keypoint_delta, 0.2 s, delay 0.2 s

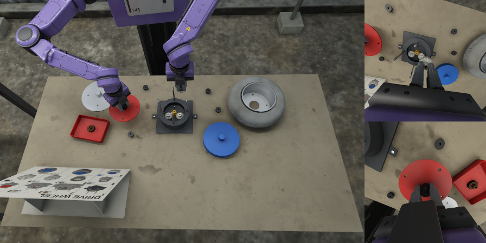R -290 869 482, 0 100 0, -72 0 -70, 25. L -29 735 487, 1 100 0, 100 -1 2, 14. Base. Camera 957, -3 91 42, 100 3 0

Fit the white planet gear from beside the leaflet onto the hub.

R500499501483500482518500516 L464558505485499497512499499 B500500500
